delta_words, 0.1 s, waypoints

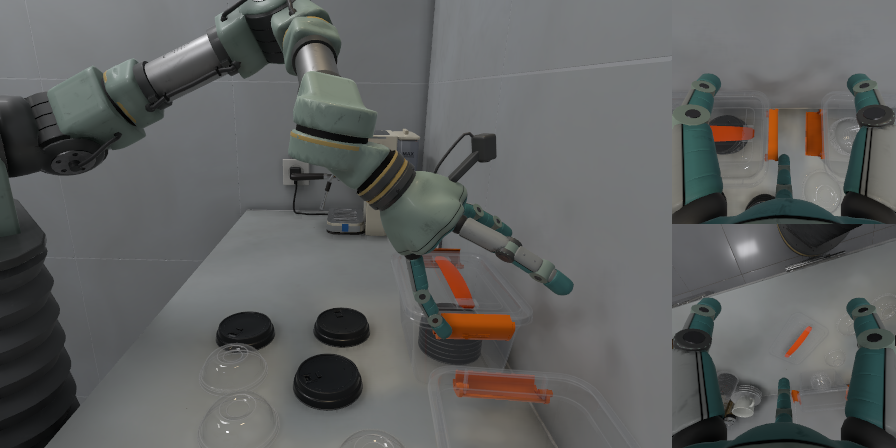R -272 123 191, 0 100 0, 73 0 69, 142, tips 0 -82 147, 71 41 147, -71 41 147. L 177 192 409, 76 65 -2, 29 -38 -88, 142, tips 0 82 147, 71 -41 147, -71 -41 146. Camera 1275, 0 31 95, 100 -1 0

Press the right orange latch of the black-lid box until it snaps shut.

R right 1 tipaway 0 L up 5 away 8 tipnear 2 ccw 7 tipleft 3 close 11t500488500i489506500m511506500
